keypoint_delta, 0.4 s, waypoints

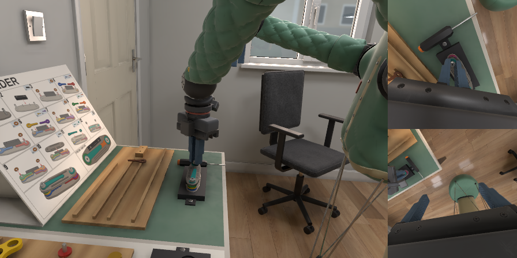R 143 76 915, 0 100 0, 34 0 94, 110. L 18 319 691, 0 100 0, 69 0 -72, 10. Base. Camera 1190, 1 32 95, 100 -4 0

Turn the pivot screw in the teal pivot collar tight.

R500500501499500500499501500 L500500501475500502522500498 B500500500
